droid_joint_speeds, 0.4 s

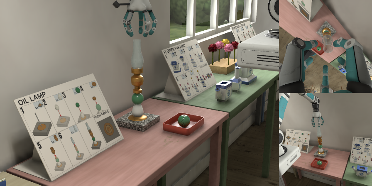R joints 1 34 84 0 62 100, 670 -10 421, 1 0 -100, -19 -98 -1, 80, tips 0 -48 147, 45 -15 146, 28 38 147, -28 39 147, -46 -15 146. Torso joints 891. Camera -245 1483 687, 50 -81 -29, -85 -52 -1

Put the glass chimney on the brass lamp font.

[0.00, -0.55, 0.75, 0.00, -0.20, 0.00, 0.37, 0.000, -0.013, 0.000, 0.013, -0.004, 0.000, 0.008, 0.012, 0.000, -0.007, 0.011, 0.000, -0.012, -0.004, 0.000, 0.000]
